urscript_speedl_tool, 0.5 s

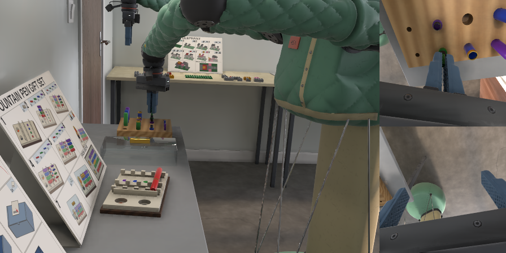R -250 118 1820, 0 100 0, -8 0 100, 110. L -117 333 1503, 0 100 0, -95 0 31, 5. Camera 422, 1 25 97, 100 -5 0

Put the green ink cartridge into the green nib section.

speedl(in_tool([-0.002, 0.000, -0.002, 0.00, 0.00, 0.00]), a=5) # right
rq_move(0) # right
speedl(in_tool([0.036, -0.004, -0.154, 0.00, 0.00, 0.00]), a=5) # left
rq_move(255) # left
